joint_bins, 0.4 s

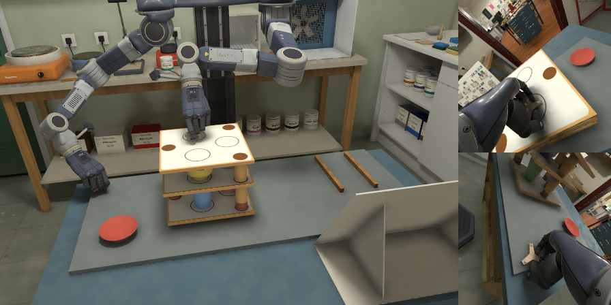R joints 99 59 -98 71 101 -66 -86, 361 -456 9, 0 1 -100, 64 77 1, 6, tips 17 31 106, 18 61 108, 6 44 74, -10 41 66, -21 39 59. L joints -13 74 -82 86 35 -99 92, 428 -143 191, 1 0 -100, -100 0 -1, 11, tips 18 -28 107, 18 -63 108, 6 -44 65, -10 -41 58, -22 -41 53. Torso joints 645. Base. Camera 1367 -183 649, -87 14 -48, 17 98 -3

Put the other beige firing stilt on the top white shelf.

128 128 128 129 128 128 128 4 128 129 127 128 127 128 128 128 128 128 128 127 128 128 128 135 137 132 135 137 123 124 40 128 127 128 128 128 128 128 128 133 128 129 132 129 129 131 127 128 128 128
